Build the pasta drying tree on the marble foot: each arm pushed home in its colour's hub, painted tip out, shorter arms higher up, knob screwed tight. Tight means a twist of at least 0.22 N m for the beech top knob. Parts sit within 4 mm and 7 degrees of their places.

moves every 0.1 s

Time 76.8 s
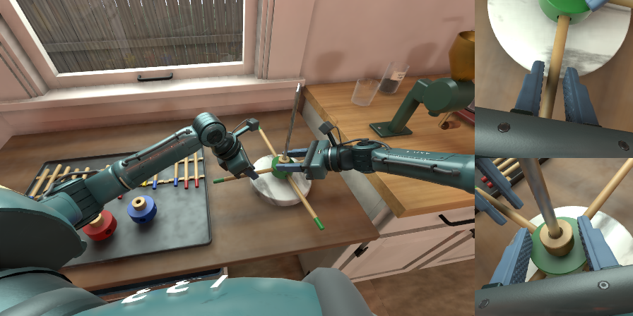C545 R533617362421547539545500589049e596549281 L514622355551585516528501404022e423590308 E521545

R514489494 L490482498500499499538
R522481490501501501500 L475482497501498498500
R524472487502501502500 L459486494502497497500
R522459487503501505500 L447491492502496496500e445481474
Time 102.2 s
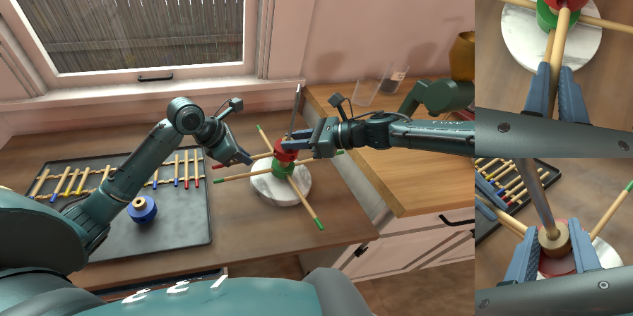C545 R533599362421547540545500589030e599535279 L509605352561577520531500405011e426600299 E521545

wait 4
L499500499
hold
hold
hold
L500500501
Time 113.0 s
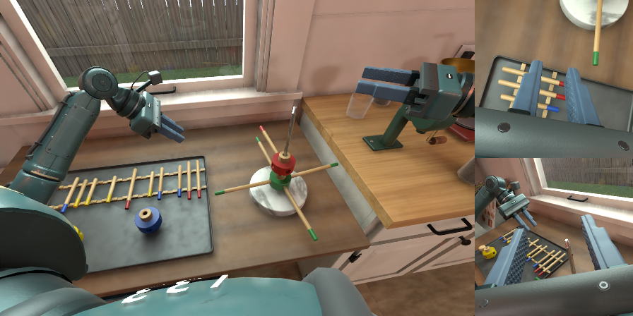C545 R558548347415507551552500586056e627534248 L462597366561578517521506402025e404589295 E521545

R494525504498499497500 L475519499506521511500
R492542507497498495500 L472521499507523512500
R489554510496498493500 L472522499507524512500
R488560510496498493500e488515521 L472521499507523512500
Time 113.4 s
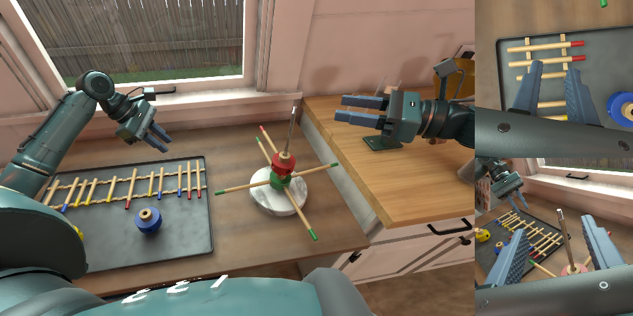C545 R554567350414517549549500587056e624539253 L451607366550586506484516403025e400584295 E521545

R488561510496498493500 L472521499508523513500
R487560510496498492500 L471521499508523513500
R487558510496499492500 L471520500507523512500
R487552510497499494500 L471520500507523512500
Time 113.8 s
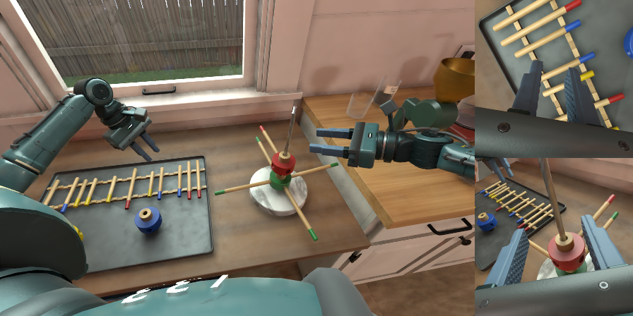C545 R548593354415528545547500588056e617547263 L438616366535594502449521417025e396580295 E521545

R485546510497499495500 L471521500507524513500
R483535511498499496500e479513519 L472520501507523513500
R481526511498500497500 L472520501507523512500
R479518511 L471520501508524512500
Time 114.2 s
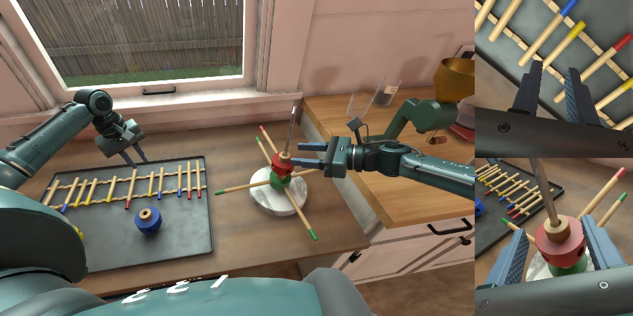C545 R540608359416534542545501589056e608555271 L426625366517598503420516443025e393576294 E521545

R479512510500500499500 L472520501508523512500
R483507509 L472519502507523512500
R488504507 L473518502507522512500
L478515502506518510500
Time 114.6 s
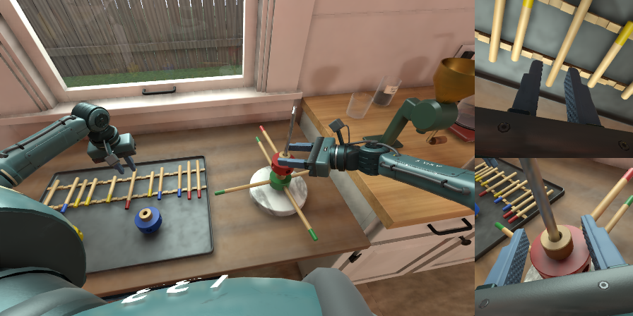C545 R533611362416534542545500589056e602558275 L414634366501599511403504474025e389573290 E521545

L484510501504513507500
L492505501502507504500
R500500500
L500500500
hold
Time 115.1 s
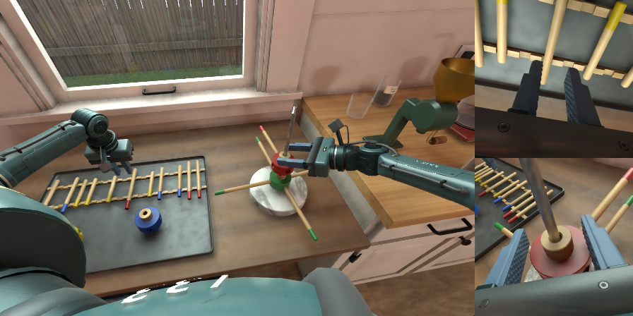C545 R533611362416534543545500589056e601558276 L410635367498599514401500483025e388572289 E521545

L500502500
L502511499
R500501501 L503521498
R500503501 L503528498
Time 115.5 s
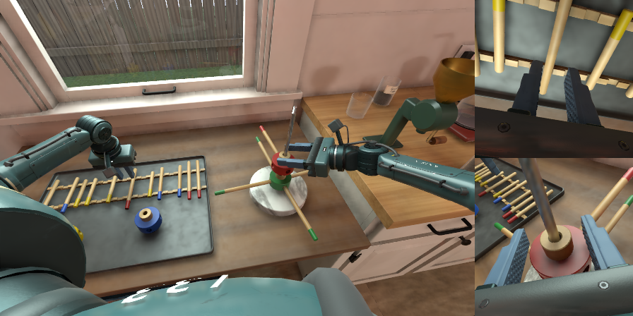C545 R533611362416534543545500589056e601558276 L411642366498599514401500483025e389575289 E521545

R500503501 L503529499
R500502501 L502524499
R500501500500500500464 L501517499
L500510500
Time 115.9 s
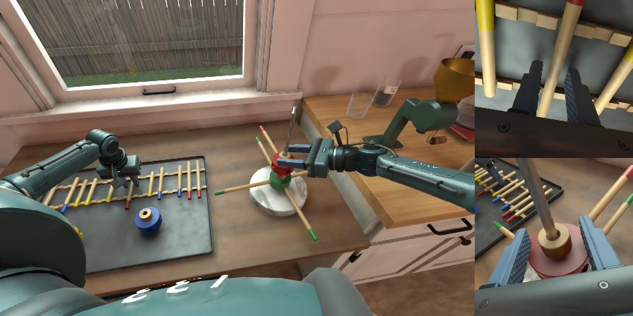C545 R533612363416534543545500589047e601559276 L412651366498599514401500483025e392580288 E521545

L500505500
hold
hold
L500500500500500500475
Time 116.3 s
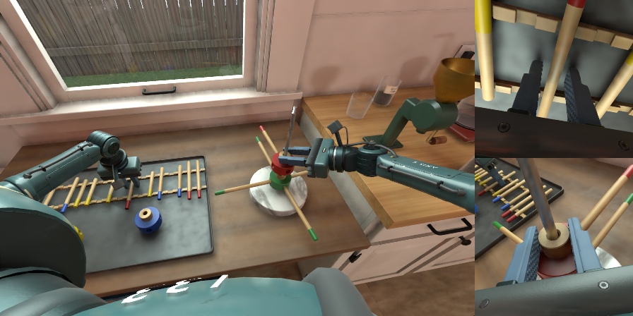C545 R533612363416534543545500589030e601559276 L412652366498599514401500483025e392580288 E521545

hold
hold
hold
hold
hold
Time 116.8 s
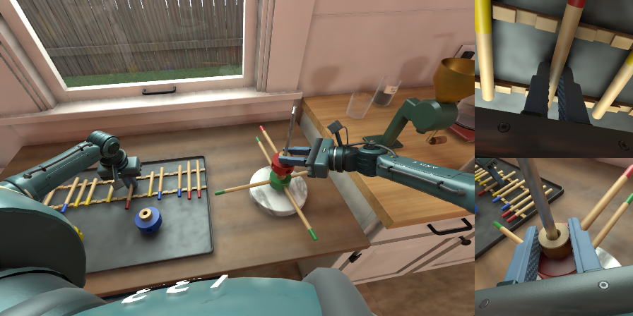C545 R533612363416534543545500589030e601559276 L412652366498599514401500483011e392580288 E521545

L500490500
L502478500500501500500
L510465498500506500500
L520457496500511500500
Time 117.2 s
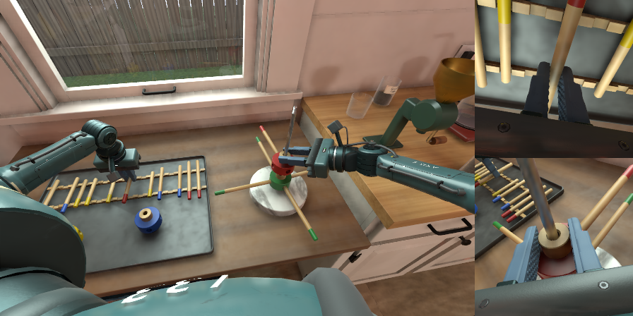C545 R533612363416535543545500589030e601559276 L415640366498599515401500489011e390576288 E521545

L534458494499517500500
L547462492499523500500
L553467491500525500500
L555471490500525499500
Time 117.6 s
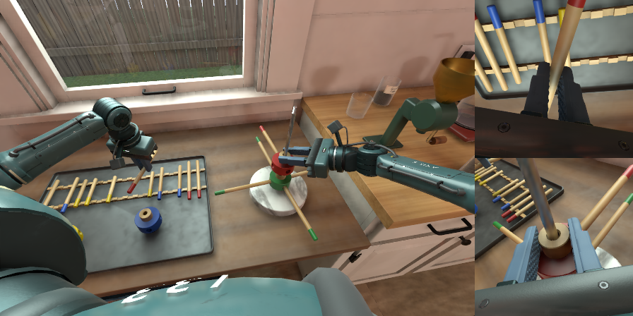C545 R533612363416534542545500589030e601559276 L432626363502599514402500518011e390573292 E521545

L556472490499526499500
L556474490499526500500
L556478490500526500500
L558482490500526500500
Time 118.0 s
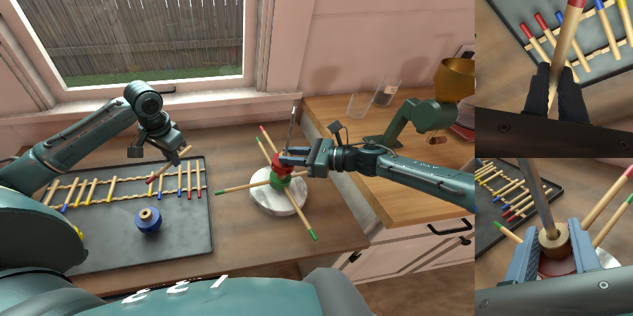C545 R533612363416535543545500589030e601559276 L460613358508599512419500559011e400577301 E521545

L559488490500526500500
L559493490500526500500
L559497490499526499500e537503523
L558500490499525499500e535496523
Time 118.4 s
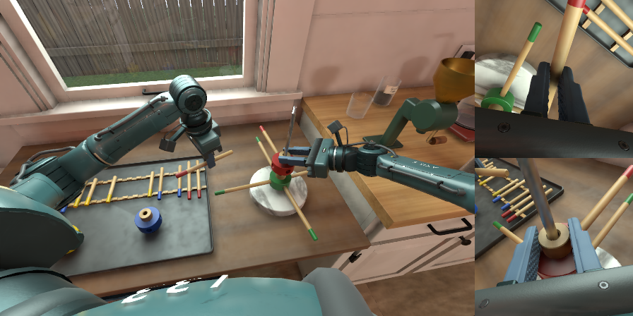C545 R533612363416535543545500589030e601559276 L483611354512599508445500583011e416581312 E521545

L552505491500523500500e534498518
L543510493501518500500
L532516499500510499500
L523519504500503499500
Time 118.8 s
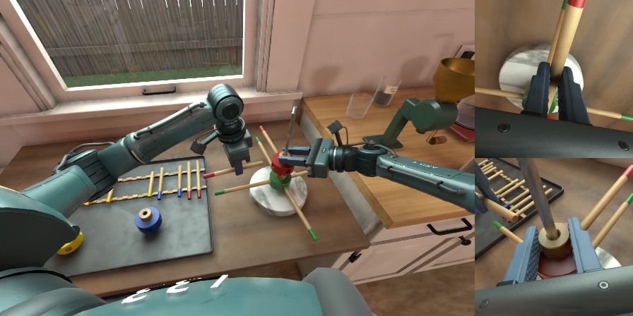C545 R533612363416534543545500589030e601559276 L502615351513599504469500595011e430581318 E521545

L516517506
L511512504
L505506502
hold
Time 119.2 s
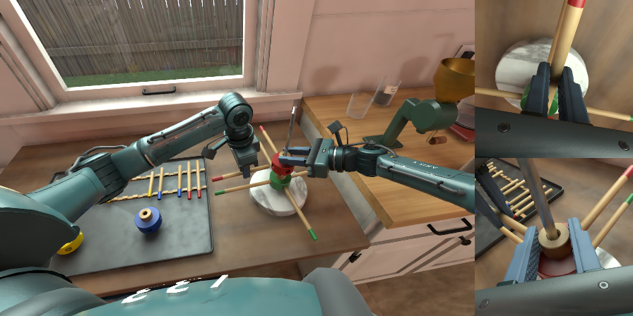C545 R533612363416534543545500589030e601559276 L508620353514599504469500595011e434583318 E521545

hold
hold
L504500501500501500500
R500501500 L507501503
R500503500 L510501504500501500500
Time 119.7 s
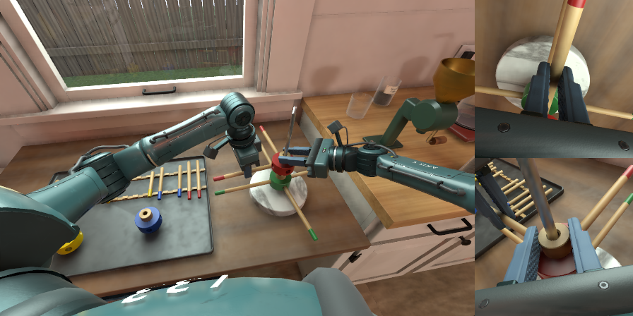C545 R533612363416534543545500589030e601559276 L509621353514599504470500595011e436583318 E521545

R499506500499500499500 L510500503
R497508499 L511499503501500499500
R495509499499499499500 L513498504501501497500
R494510498 L517498504
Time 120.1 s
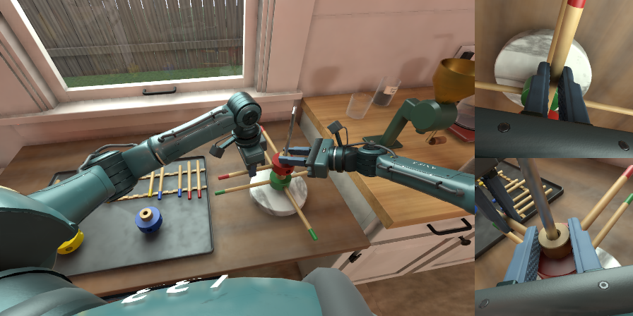C545 R534612363416534543545500589030e601560277 L512621355513599504470500595011e440583320 E521545

L521498505
R493510498 L522497505501501496500
R492510498498498500500 L521497504
R491510498 L517497503
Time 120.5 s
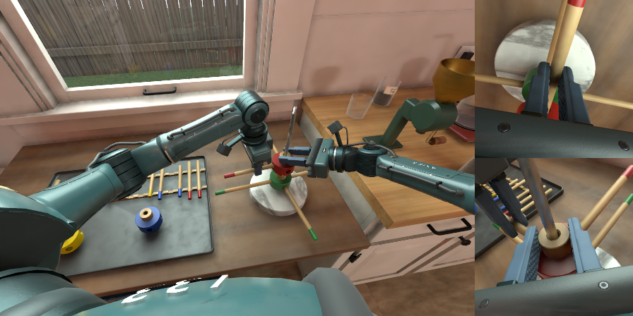C545 R534612363416534543545500589030e601560277 L516621356513599504470500595011e444582321 E521545

hold
hold
hold
R495507499499500500500 L506498501501501498500
R499504500 L501499500500500500511
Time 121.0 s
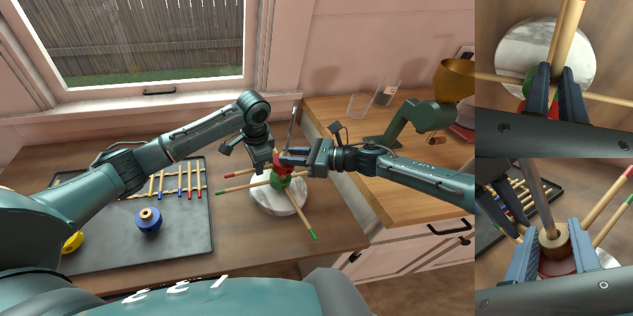C545 R534612363416534542545500589030e601560276 L517621356513599505470500595011e445582321 E521545

R499502500500500500500 L499500500
R500501500 L498499500
L496492499
L493483499500499500500
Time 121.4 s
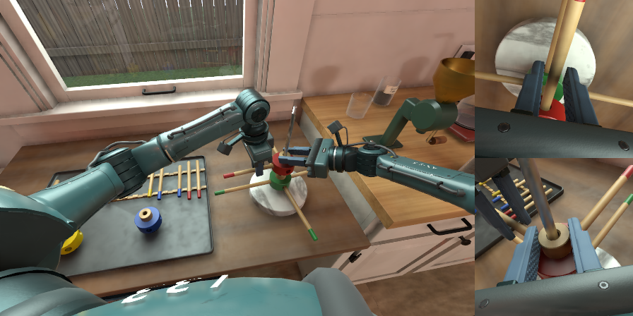C545 R533612363416534543545500589030e601559276 L517620355513599504470500595022e443582320 E521545

R500501500500504500500 L486478501500494500500
R500501501500509500500 L479480504500487500500
R500501502500514501500 L470488508500480500503
R501501502500519501500 L464497511500476500500
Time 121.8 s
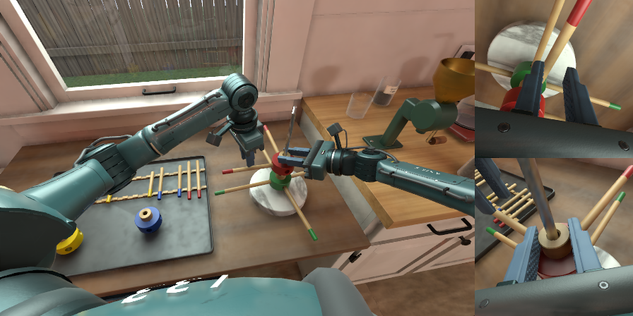C545 R533612363422534553556500583030e604560273 L507611357512599507453499588023e437580321 E521545

R501501502499521500500 L461500513500474500500
R501501502499521500500 L461501514500473500500
R501501502499521500500 L462501513500473500500
R501501502500521500500 L462501512500474500500
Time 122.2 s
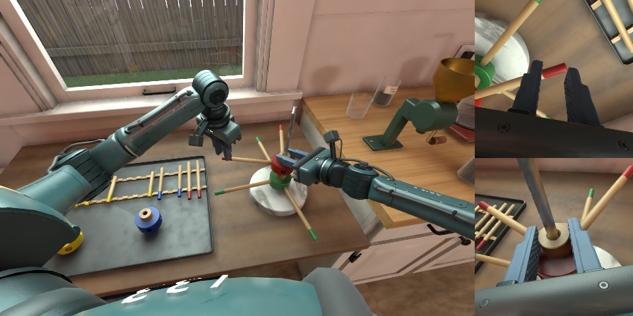C545 R534612364440534572577500564030e608568267 L492611362509599511425500566025e426581317 E521545

R502501501500520500500e492533487 L462504513500474500500
R502501501499520501500 L463509513500474500500
R502501501499521501500 L464518512500473500500
R502502501499522500500 L465527511500473500500
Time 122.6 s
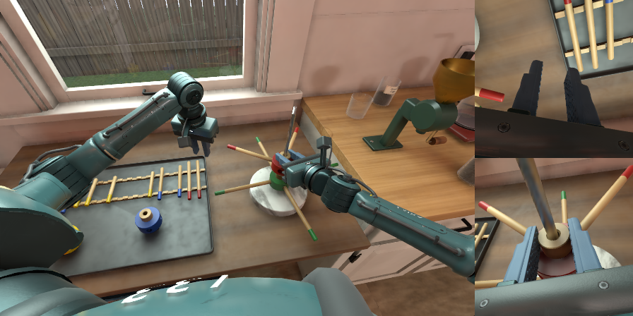C545 R535612364469534589594500533030e603581262 L474615368504599513404500527025e418582313 E521545

R502501501500521500500 L466537511500474500500
R502501501500521501500 L468543510501475500500
R502502501499521501500 L475538507501479500500
R502502501499521500500 L483528505500485500500
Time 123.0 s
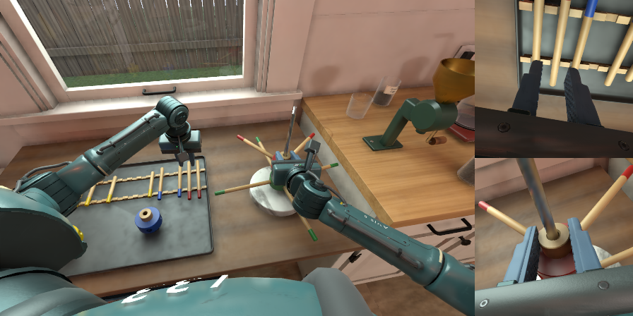C545 R535612364495534594600500506030e592590263 L461630372499599514400500493025e414586307 E521545

R502502500499521500500 L492514504500492500500
R502502500500521501500 L498504501
R502502500500521501500 L500500500
R502502500499520500500
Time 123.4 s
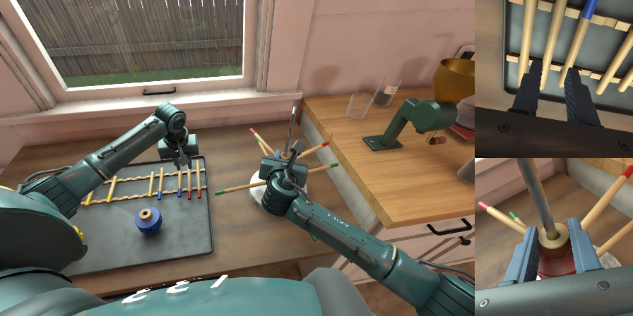C545 R536612364528534590596500470030e578594266 L458636373498599514402500483025e414587306 E521545

R502502500499517500500
R501502500499512500500
R501502500
hold
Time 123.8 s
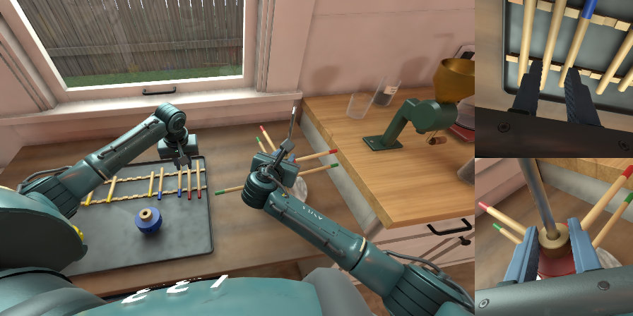C545 R537612364544534583589500454030e569594269 L458636373498599514401500483025e414587306 E521545

R501502500500500501500
hold
R500502501499500500500
hold
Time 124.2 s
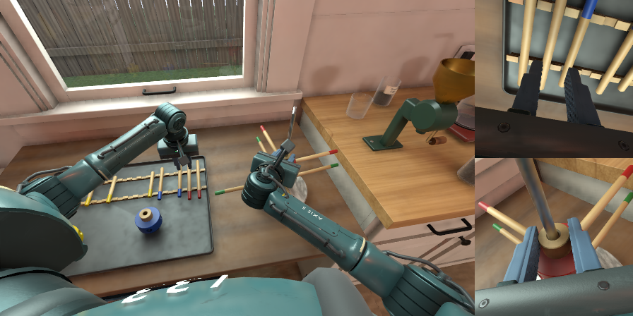C545 R537612364544534583588500453030e569594269 L458636373498599514401500483025e414587306 E521545

hold
hold
R500502500500499500516 L502511500
L503523501
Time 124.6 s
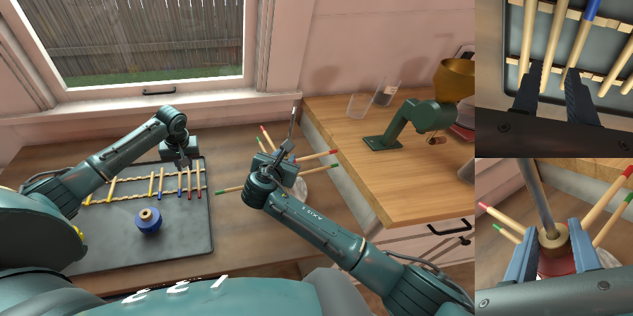C545 R537612364544534583588500453031e569594269 L458637373498599514401500483025e414587306 E521545

R500502501499500500500 L503529500
L502528501
L502525500
L501518500
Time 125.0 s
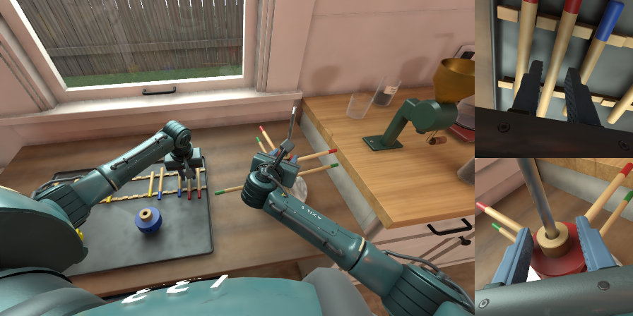C545 R537613364544534583588500453046e569594269 L460650373498599513401500483025e418591304 E521545

L501510500
L500504500
hold
hold
L500500500500500500475
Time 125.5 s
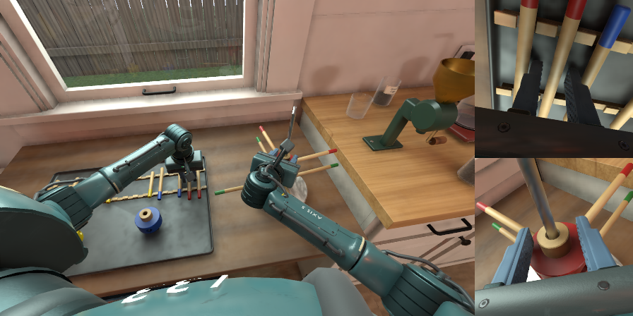C545 R537613364544534583588500453046e569594269 L460652373498599514401500483025e418592304 E521545

hold
hold
hold
hold
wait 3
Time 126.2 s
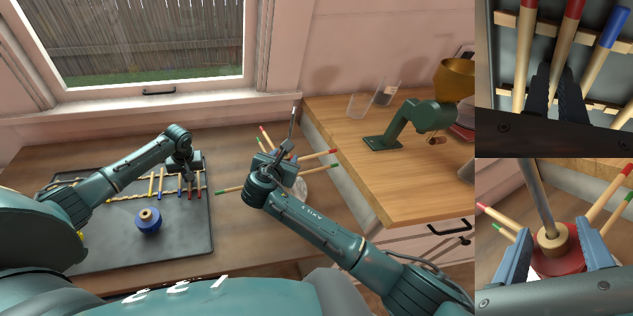C545 R537613364544534583588500453046e569594269 L460652373498599514401500483011e418592304 E521545

R500500500500496500500 L500490500
R500500500500491500500 L500477500500501500500e491491504
R499500500500485500500 L500460500500504500500
R498499501500481500500 L501449499500507500500
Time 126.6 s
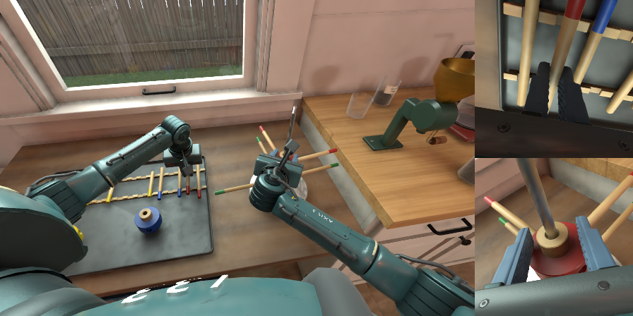C545 R537612364536534587592500461046e575594267 L460645373498599514401500484011e415588305 E521545

R499499501500479500500 L505442497500511500500
R499500500500479500500 L509442495499515500500
R498500500500479500500 L514449493499518500500
R498500501501479500500 L518460490499521500500
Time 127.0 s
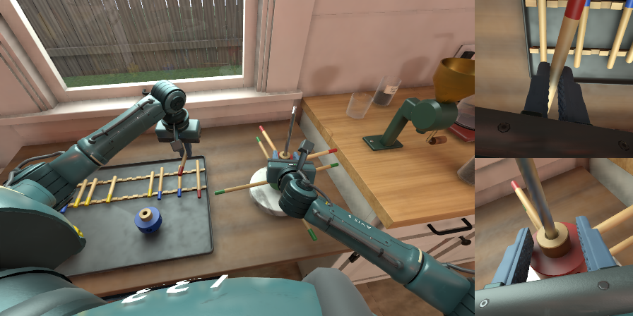C545 R536612364504535594600500496046e589591263 L463618371501599514400500507011e413581310 E521545

R498500500500479501500 L521475487500524500500
R498500500500479500500 L525489486500525500500
R497500500500479500500 L527497485499525500500
R498500500500479500500 L527500484499525500500
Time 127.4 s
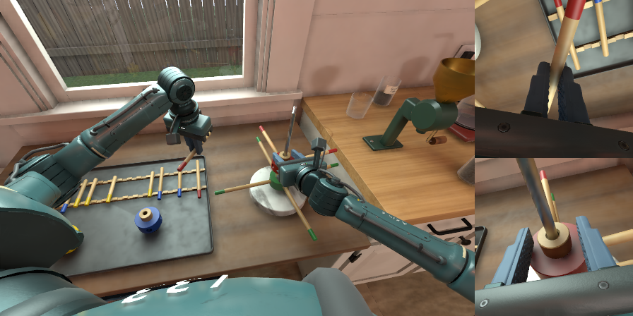C545 R535612364475534590596500527046e601584262 L474611365506599513410500543011e415579313 E521545

R498500499500478500500 L527501484500525500500
R498500499500479500500 L527500485500525500500
R499499499500479500500 L527500484500525500500
R498499499500479500500 L527500484500525500500
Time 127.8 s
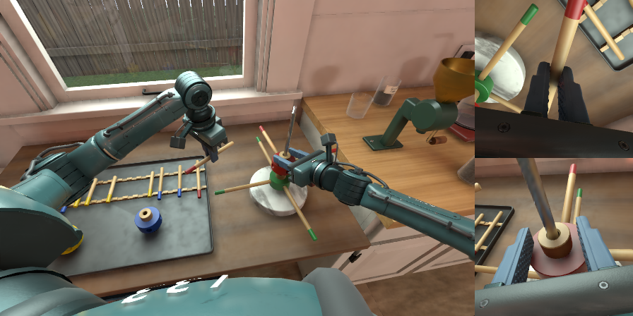C545 R534612364447534578583500556046e607571265 L486611358510599510433500574011e420580315 E521545

R499500499500479500500 L527500484499525500500
R498500499500479500500 L526502485499524500500
R498499499500478500500 L523507488500521500500
R498500498500479500500 L519512492500516499500
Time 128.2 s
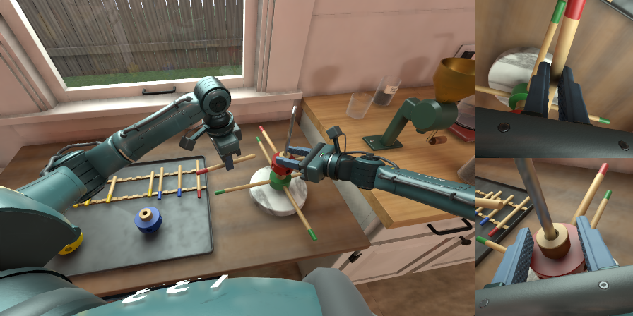C545 R534612363425534557561500579046e605559273 L497612352513599505463500593011e426581317 E521545

R498500498500484500500 L518517498500509499500
R498500498499489500474 L519520503
R499500499500494500500 L516516505
R500500499500498500500 L510511503
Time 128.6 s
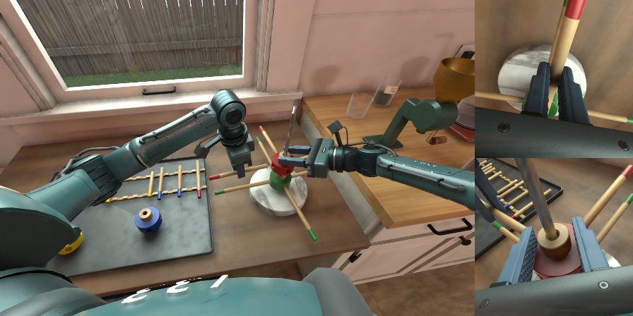C545 R533612363417534543546500589038e600558277 L504619352514599504471500596011e432583317 E521545

L505505502
hold
L500500500
hold
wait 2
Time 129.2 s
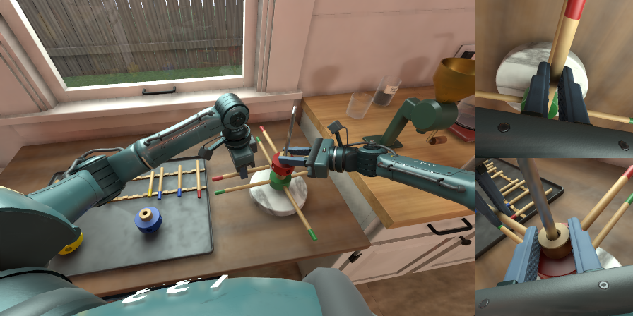C545 R533612363416534543545500589030e600558277 L506621352514599504471500596011e433584317 E521545

L503500501
L507500502500499501500
R499503500 L509500503
R499505500499500499500 L510500503500500500500
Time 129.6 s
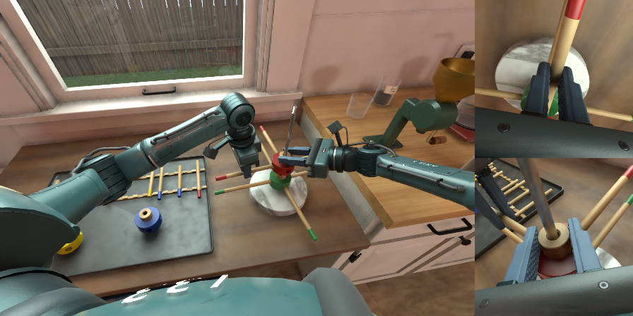C545 R533612363416534543545500589030e600558277 L509621353513599504470500595011e436584318 E521545

R497507499499499499500 L511499503501500498500
R495509499 L513499503501501497500
L516498504
R494509498 L518498505
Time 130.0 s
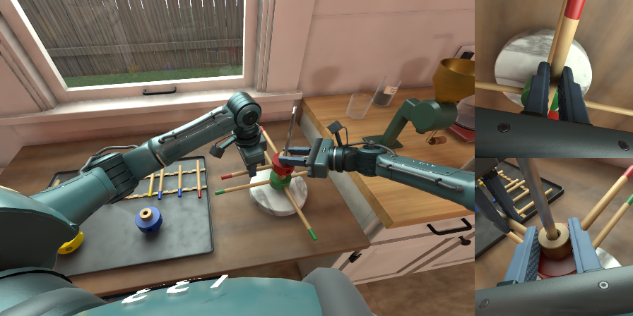C545 R534612363416534543545500589030e600558277 L513621355513599504470500595011e440584319 E521545

R493509498498499499500 L518498504501501497500
R492509498 L517497504501501496500
L515497503
hold
